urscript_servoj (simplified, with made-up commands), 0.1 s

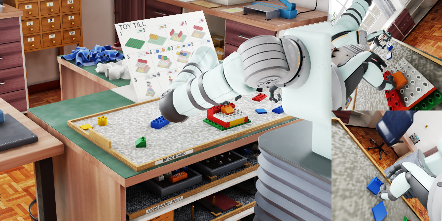R joints 62 49 -64 90 152 -140 -81, 403 -225 39, 0 1 -100, -99 -14 0, 13, tips 15 21 91, 15 57 92, 6 37 63. L joints 55 24 -46 89 99 -78 -14, 455 -46 69, 0 -12 -99, 3 99 -12, 17, tips 14 -19 91, 14 -59 91, 5 -36 62. Torso joints 256. Camera -785 1135 723, 75 -55 -37, -59 -81 1
right: servoj([1.0868, 0.8602, -1.1146, 1.5677, 2.6503, -2.4369, -1.4078])
right: rq_move(214)
right: set_thumb([0.015, 0.021, 0.091])
right: set_index([0.015, 0.057, 0.092])
right: set_middle([0.006, 0.037, 0.063])
left: servoj([0.9643, 0.4260, -0.8022, 1.5594, 1.7292, -1.3622, -0.2391])
left: rq_move(202)
left: set_thumb([0.014, -0.019, 0.091])
left: set_index([0.014, -0.059, 0.091])
left: set_middle([0.005, -0.036, 0.062])
set_torso([0.256])

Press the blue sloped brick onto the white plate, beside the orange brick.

right: servoj([1.0774, 0.8482, -1.1115, 1.5531, 2.6351, -2.4360, -1.4166])
right: rq_move(234)
right: set_thumb([0.015, 0.026, 0.091])
right: set_index([0.015, 0.052, 0.092])
left: servoj([0.9702, 0.4267, -0.8011, 1.5587, 1.7347, -1.3650, -0.2353])
left: rq_move(182)
left: set_thumb([0.013, -0.014, 0.090])
left: set_index([0.013, -0.065, 0.091])
